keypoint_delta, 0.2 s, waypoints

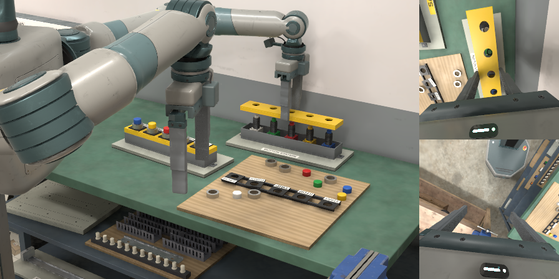R -33 509 1100, 0 100 0, 25 0 97, 128. L 232 703 1908, -1 100 -1, 54 1 84, 56. Base. Camera 820, 0 38 92, 100 0 0

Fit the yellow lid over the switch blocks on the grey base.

R499500500501500499501500499 L502512503496498494506500511 B500500500
